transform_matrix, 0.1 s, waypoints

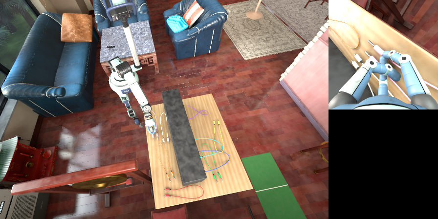R 691 59 21, 57 -16 -80, -77 22 -60, 12, tips 0 28 99, 6 3 146, -7 4 146. Base. Camera 1230 61 1254, -50 14 -86, 41 91 -9
matrix: -0.271 -0.773 0.574 0.691 -0.963 0.216 -0.163 0.059 0.003 -0.597 -0.803 0.021; gripper: 0.012; thumb: 0.000 0.028 0.099; index: 0.006 0.003 0.146; middle: -0.007 0.004 0.146
base: 0.000 0.000 0.000

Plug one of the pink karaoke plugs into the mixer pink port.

matrix: -0.283 -0.769 0.573 0.691 -0.959 0.226 -0.170 0.059 0.002 -0.598 -0.802 0.043; gripper: 0.018; thumb: 0.000 0.028 0.100; index: -0.011 0.002 0.136; middle: 0.011 0.002 0.136
